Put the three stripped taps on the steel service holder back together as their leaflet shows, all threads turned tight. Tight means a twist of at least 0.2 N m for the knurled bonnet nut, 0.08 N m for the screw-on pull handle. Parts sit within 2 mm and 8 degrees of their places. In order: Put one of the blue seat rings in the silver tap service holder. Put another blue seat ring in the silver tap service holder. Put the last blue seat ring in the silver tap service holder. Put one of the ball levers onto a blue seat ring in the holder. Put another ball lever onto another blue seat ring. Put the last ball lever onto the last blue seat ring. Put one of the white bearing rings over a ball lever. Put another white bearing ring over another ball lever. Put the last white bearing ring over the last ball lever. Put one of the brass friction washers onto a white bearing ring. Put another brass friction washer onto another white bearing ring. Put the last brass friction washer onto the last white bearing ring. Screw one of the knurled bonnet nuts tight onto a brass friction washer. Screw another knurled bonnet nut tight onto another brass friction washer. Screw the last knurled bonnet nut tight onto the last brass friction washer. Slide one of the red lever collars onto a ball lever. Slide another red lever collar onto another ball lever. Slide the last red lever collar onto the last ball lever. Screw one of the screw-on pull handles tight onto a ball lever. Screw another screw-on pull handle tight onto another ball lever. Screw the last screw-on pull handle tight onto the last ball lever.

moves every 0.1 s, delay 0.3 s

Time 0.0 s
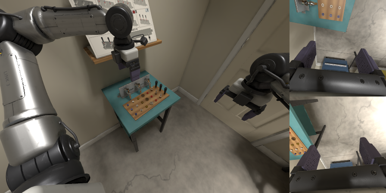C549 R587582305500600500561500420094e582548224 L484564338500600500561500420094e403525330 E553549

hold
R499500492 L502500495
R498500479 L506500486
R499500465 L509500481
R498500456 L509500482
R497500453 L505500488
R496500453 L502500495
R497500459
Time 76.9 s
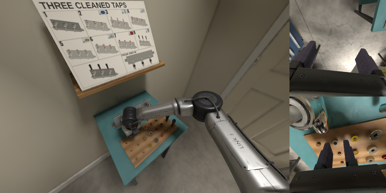C544 R481643310500600500579500561028e560576309 L400564241500600500594500533094e377521163 E481544

hold
hold
R500507500
R500514500
R500514500
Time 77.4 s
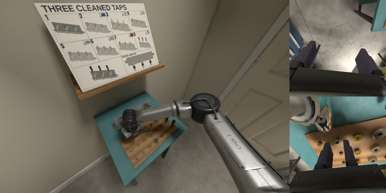C544 R480646309500600500579500561028e559578309 L400565241500600500594500533094e377522163 E481544

R499509500
R500505500
R500503500
hold
R500501500
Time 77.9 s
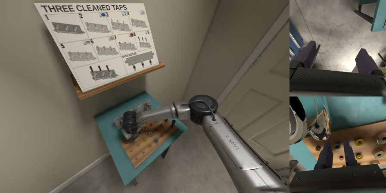C544 R480651309500600499579500561028e559581308 L400565241500600500594500533094e377522163 E481544

hold
hold
R500499500500500500496
hold
hold
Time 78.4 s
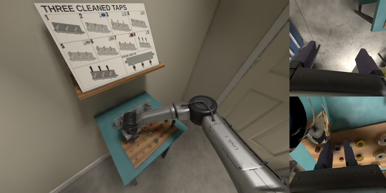C544 R480652308500600499579500561028e559582308 L400565241500600500594500533094e377522163 E481544

hold
R500500500500500500496
hold
R500500500500500500496
hold
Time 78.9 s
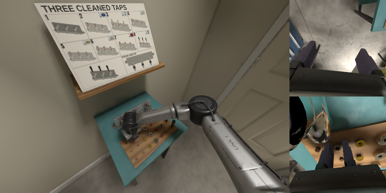C544 R480651309500600499579500561020e559582308 L400565241500600500594500533094e377522163 E481544

R500500500500500500496
hold
R500500500500500500496
hold
R500499500
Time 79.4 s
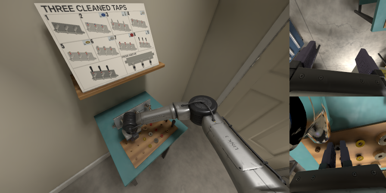C544 R480651309500600499579500561014e559582308 L400565241500600500594500533094e377522163 E481544

R500491500
R500479500
R502465504
R505456509
R510454519501501500500
R516458528501503500500
R522469538501504501500
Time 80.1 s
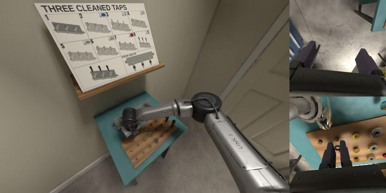C544 R481639310500600500579500561014e561575309 L400565241500600500594500533094e377522163 E481544

R525478545501505501500
R527486548502505501500
R527489549502505502500
R527491550502506502500
R527491549502506501500
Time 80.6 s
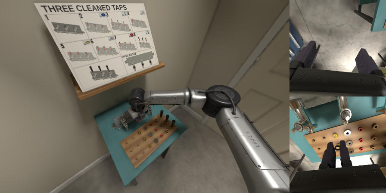C544 R491624327499600501583500556014e569568309 L400565241500600500594500533094e377522163 E481544

R523495542502505501500
R519499534502503501500
R512505522501502500500
R507507513501502500500e499499500
R502508505e499499500
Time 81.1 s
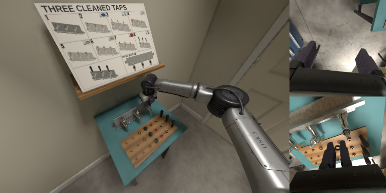C544 R504620352496600504588501548014e576568308 L400565241500600500594500533094e377522163 E481544

R500505501e500501500
hold
hold
hold
hold
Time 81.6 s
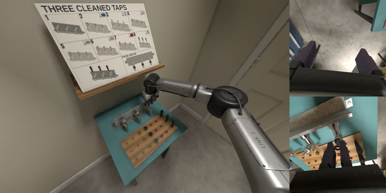C544 R506623356496600505589501546014e576569308 L400565241500600500594500533094e377522163 E481544

R500503500497500498500
R500506500494500496500
R500510500
R500512500
R501512500500500499500
R500510500
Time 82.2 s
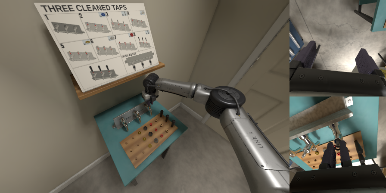C544 R506624356499600500589500546014e572570308 L400565241500600500594500533094e377522163 E481544

R499507500
R500505500
hold
hold
hold
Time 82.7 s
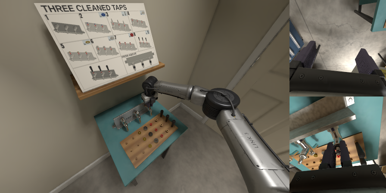C544 R506629356500600500589500546014e572572309 L400565241500600500594500533094e377522163 E481544

R499500500500500500518
hold
hold
hold
hold
hold
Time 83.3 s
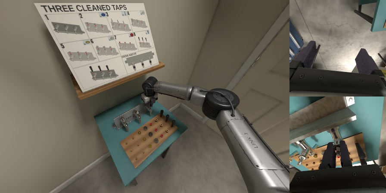C544 R506630356500600500589500546021e572572309 L400565241500600500594500533094e377522163 E481544

R501499500
R502494498
R503490496500499500500
R506492492
R508497486500499500500
R511503475500498500500
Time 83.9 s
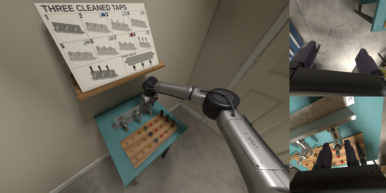C544 R506628355500600500589500546032e573571308 L400565241500600500594500533094e377522163 E481544

R511507463500497500500
R506513454499496500500
R499518448499496500500
R494521445499495500500e512505497
R493521445500495500500e506505499
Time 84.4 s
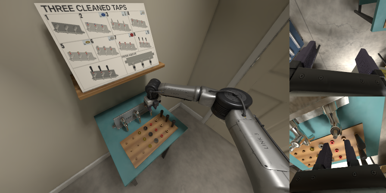C544 R511629343500600501587499550032e584571307 L400565241500600500594500533094e377522163 E481544

R493520445500496500500e502506500
R493520446499496500500
R494520450499496500500
R495516456499496500500
R496512467
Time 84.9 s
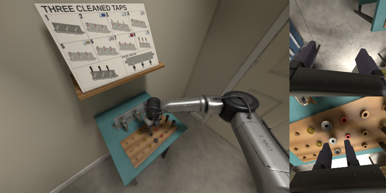C544 R509639320500600501583499555032e588574310 L400565247500600500595500532094e376522169 E481544

R497508478500498500500
R499505488
R500503493
hold
hold
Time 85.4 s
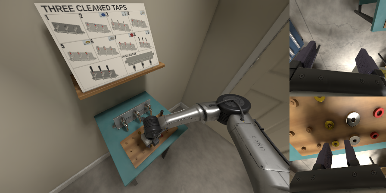C544 R507645298500600500580499560032e585578307 L400565241500600500594500533094e377522163 E481544

hold
R499507500
R499513500
R500514500
R500509500
R500505500
